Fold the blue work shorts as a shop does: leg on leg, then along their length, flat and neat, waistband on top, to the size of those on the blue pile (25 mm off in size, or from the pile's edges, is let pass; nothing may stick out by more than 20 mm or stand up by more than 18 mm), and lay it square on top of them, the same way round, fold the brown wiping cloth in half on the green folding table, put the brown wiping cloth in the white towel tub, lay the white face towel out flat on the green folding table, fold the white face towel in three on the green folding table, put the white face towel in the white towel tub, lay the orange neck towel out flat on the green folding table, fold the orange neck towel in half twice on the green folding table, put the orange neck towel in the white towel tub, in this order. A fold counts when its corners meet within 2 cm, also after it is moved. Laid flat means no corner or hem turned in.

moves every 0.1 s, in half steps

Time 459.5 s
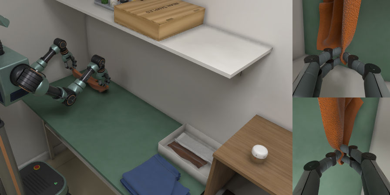C535 R438774679513595529559470574000t500493646i512506648m488506646e387751604 L368775735524595519441530425000t500511646i512493646m488495647e306751668

L500492498502500498500
hold
hold
L500498498
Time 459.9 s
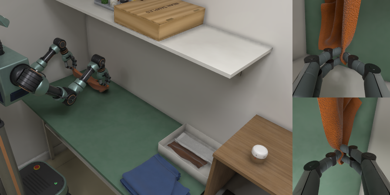C535 R439774679514595529559469575000t500493646i512506648m488506646e387751604 L368774735525595520441531426000t500511646i512493646m488495647e306751667

R500496498 L500496498
R500488498e504486502 L498488498e502486504
R500474498e502474502 L498474498e502472502
R498462498e502462502 L498462498e502460502
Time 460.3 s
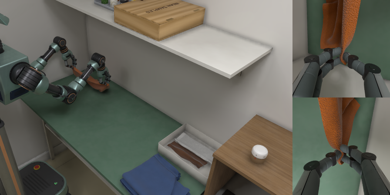C535 R439770679514595529559469575000t500493646i512506648m488506646e387748604 L368770735525595520441531426000t500511646i512493646m488495647e307748667

R498452496e504456502 L498452498e502454504
R498444496e504452504 L498444498e504450506
R498448498e504452504 L498448498e504452504
R498454500e504454504 L498454498e502454504
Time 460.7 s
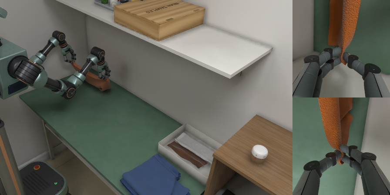C535 R439759679514595529559469575000t500493646i512506648m488506646e387739604 L368759735525595520441531426000t500511646i512493646m488495647e307739668

R498456500e504456502 L498458498e502456504
R500458498e504456502 L500458498e502456502
R498458498e504456502 L498458498e502456504
R498458498e502456502 L498458498e502456504
